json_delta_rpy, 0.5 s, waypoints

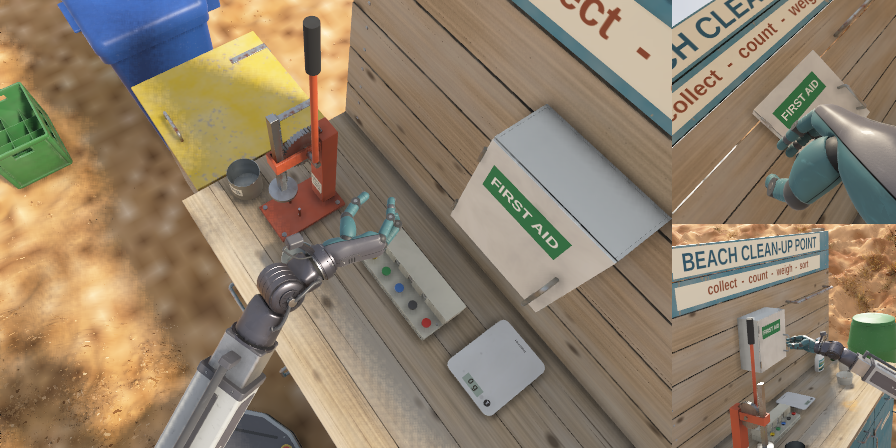R 647 -321 1440, 99 -14 -3, -14 -99 8, 34, tips 15 23 122, 21 72 123, 4 72 123, -12 73 120, -28 75 107. Camera 243 -299 2191, 42 5 -91, 18 -98 2

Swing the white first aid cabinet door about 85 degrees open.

{"arm": {"position": {"x": -75.7, "y": -171.7, "z": -37.2}, "rotation": {"roll": 2.6, "pitch": 2.2, "yaw": -11.5}, "thumb": {"thumb_x": -0.2, "thumb_y": -0.3, "thumb_z": 0.0}, "index": {"index_x": 0.0, "index_y": 0.1, "index_z": 0.0}, "middle": {"middle_x": 0.1, "middle_y": 0.1, "middle_z": -0.7}}}
